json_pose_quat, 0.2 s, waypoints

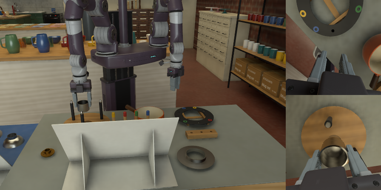R 195 -408 150, 0 0 -100, -50 -86 0, 58. L 335 84 170, 0 0 -100, 22 -97 0, 31. Base. Camera 1247 -795 645, -75 54 -38, 59 81 -1
{"right": {"position": [0.195, -0.408, 0.150], "rotation": [0.000, -0.965, 0.262, 0.000], "gripper": 0.058}, "left": {"position": [0.335, 0.084, 0.170], "rotation": [0.002, -0.994, -0.112, 0.002], "gripper": 0.031}, "base": [0.000, 0.000, 0.000]}

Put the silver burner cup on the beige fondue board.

{"right": {"position": [0.181, -0.397, 0.103], "rotation": [0.001, -0.963, 0.270, 0.001], "gripper": 0.048}, "left": {"position": [0.335, 0.083, 0.170]}}
